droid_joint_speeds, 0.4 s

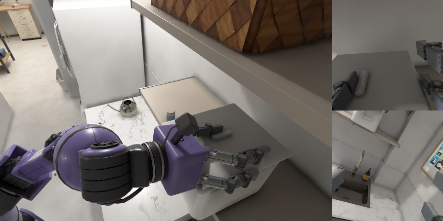R joints 47 76 72 134 -70 92 17, 298 -271 20, 83 56 -8, 55 -78 28, 128. L joints 145 42 -83 34 -140 82 61, 784 287 189, 72 67 -21, 70 -70 15, 100. Torso joints 493. Camera 733 18 476, -26 72 -65, 94 35 1

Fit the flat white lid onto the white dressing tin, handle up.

[0.00, 0.00, 0.00, 0.00, 0.00, 0.00, 0.00, 0.00, -0.02, 0.05, 0.00, 0.11, 0.00, 0.04, 0.05, 0.29, 0.000]
